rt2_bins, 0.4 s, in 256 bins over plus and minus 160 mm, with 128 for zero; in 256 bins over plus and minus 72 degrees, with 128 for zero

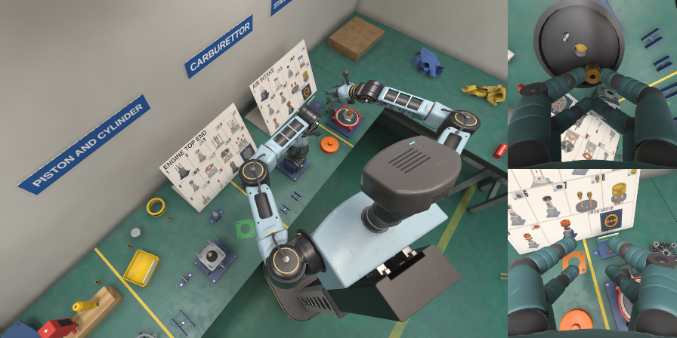R 602 -379 252, 74 7 -67, 9 -100 0, 32, tips 19 -24 131, 19 24 131, -19 24 131, -19 -24 131. L 461 -83 192, 4 12 -99, -95 32 0, 10, tips 19 13 130, 19 -13 131, -19 -6 127, -19 5 127. Base. Camera 56 337 1144, 38 -22 -90, -49 -87 0

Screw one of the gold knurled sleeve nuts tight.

0 128 128 128 128 128 128 181 128 128 128 128 128 128 128 128 128 128 128 128 132 125 128 128 128 94 216 128 145 134 128 104 140 128 110 136 128 146 137 128 128 128
